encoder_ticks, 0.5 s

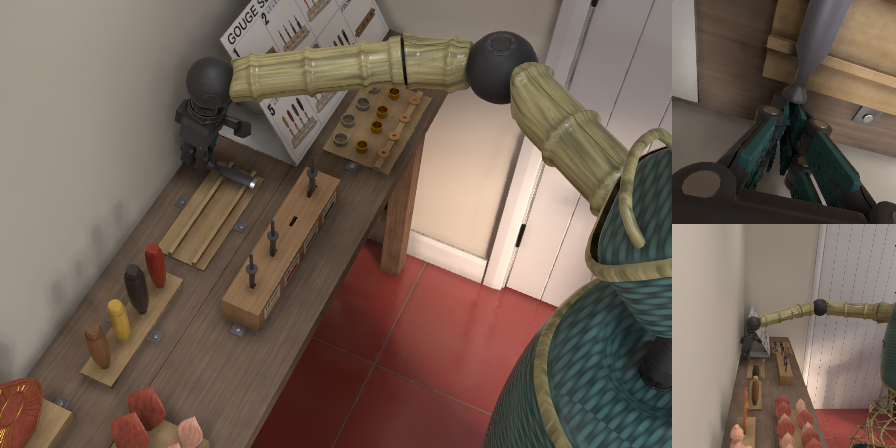R joints 86 20 82 67 84 68 -153, 965 -20 35, 20 8 -98, -37 93 0, 5. Torso joints 621. Base. Camera -61 630 1497, 41 -41 -81, -68 -74 3
3025,2271,2979,2807,3005,2827,310,5,621,0,0,2048

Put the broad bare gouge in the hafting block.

3065,2387,2985,3037,2855,2726,478,0,620,0,0,2048
